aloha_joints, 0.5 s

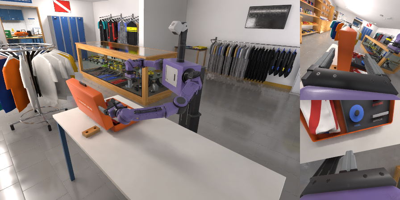R joints 76 66 110 124 -48 -124 -100, 419 -239 242, 0 0 -100, 34 -94 0, 0. L joints 63 38 121 53 -5 -71 120, 699 185 292, 35 -94 -2, -92 -34 21, 89. Torso joints 824. Base. Camera 833 1196 776, -36 -84 -41, -92 39 2
[1.100, 0.671, 2.113, 0.920, -0.080, -1.246, 2.089, 0.95, 1.334, 1.146, 1.924, 2.159, -0.830, -2.158, -1.743, 0.00, 0.824, 0.000, 0.000, 0.000]

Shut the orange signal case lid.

[1.122, 0.623, 2.110, 0.837, -0.064, -1.254, 2.098, 0.95, 1.333, 1.162, 1.925, 2.166, -0.827, -2.156, -1.751, 0.00, 0.824, 0.000, 0.000, 0.000]
